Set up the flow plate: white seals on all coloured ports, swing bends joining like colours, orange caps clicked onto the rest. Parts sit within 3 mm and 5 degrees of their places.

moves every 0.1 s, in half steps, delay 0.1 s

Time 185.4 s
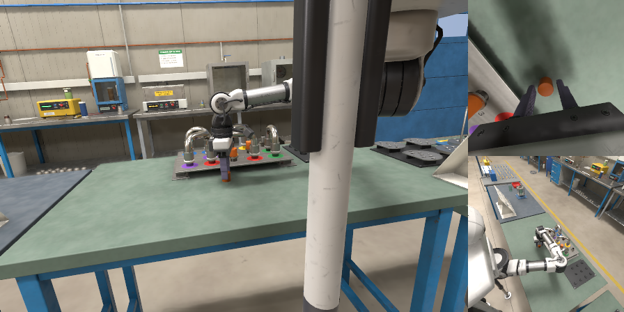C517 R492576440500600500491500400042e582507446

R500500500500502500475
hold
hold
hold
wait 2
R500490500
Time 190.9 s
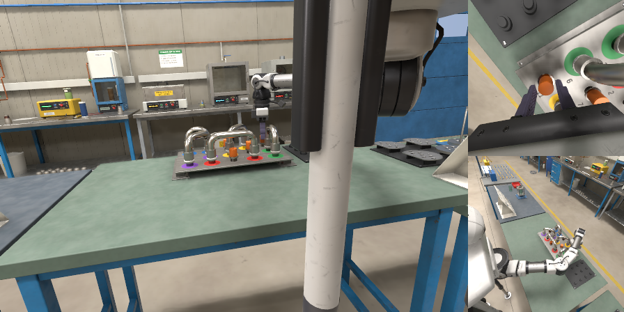C517 R530564516500600501491501400042e587505445

hold
R500490500
R500476500
R502454498
R503432491
R504416475
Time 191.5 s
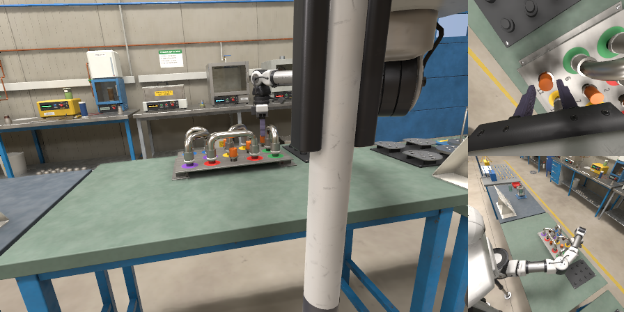C517 R530559516501600501491501400042e587502445

R509414454
R514418437e549464480
R517424428e555470475
R514426425
R514424425e547448468
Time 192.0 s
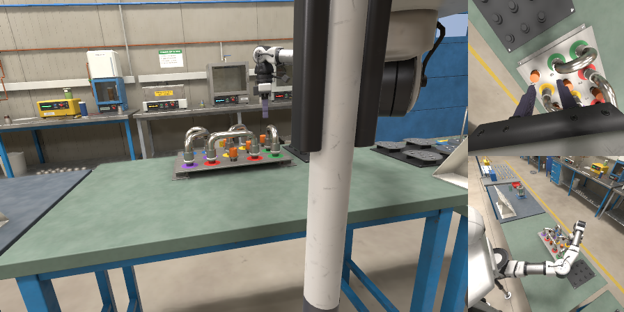C517 R533538504501600501491501400042e597493440

R513430433e537438467
R510444450e526452473
R505466471e513472484
R502486488e505490493
hold
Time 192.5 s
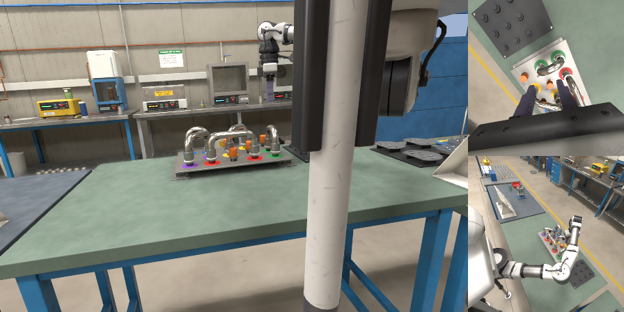C517 R536523489501600501491501400042e605481433

hold
hold
hold
hold
hold
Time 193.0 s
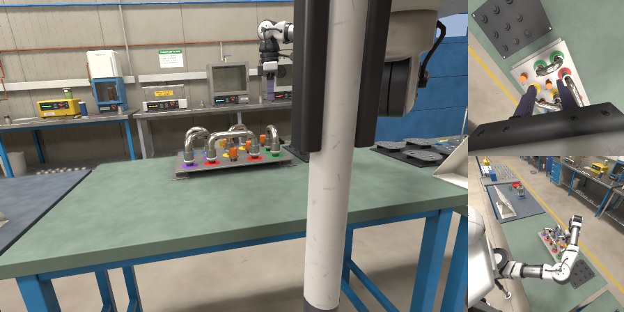C517 R536522489500600500491501400042e605481433

hold
hold
hold
hold
hold
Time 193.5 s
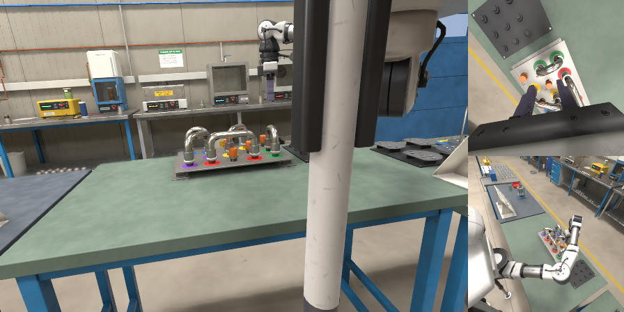C517 R536522489500600500491500400042e605481433

done
